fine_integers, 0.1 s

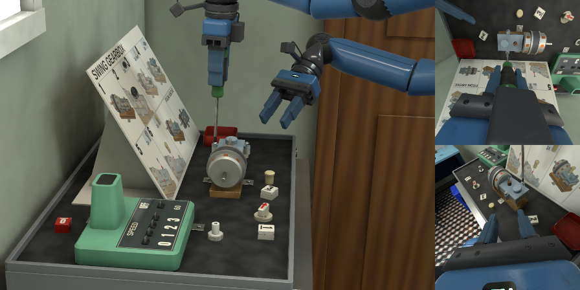R 573 -160 100, 38 74 -55, 89 -45 0, 42. L 682 -63 211, 3 -1 -100, 8 100 -1, 30. Base. Camera 428 1333 596, 17 -92 -35, -98 -18 2
57294,-16009,10007,-20451,-12526,-11044,4242,68239,-6322,21126,1217,31109,-109,3003,0,0,0

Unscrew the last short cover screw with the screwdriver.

57363,-16015,9958,-20454,-12521,-11034,4242,68078,-6234,20588,-5436,30783,-185,0,-5,8,3
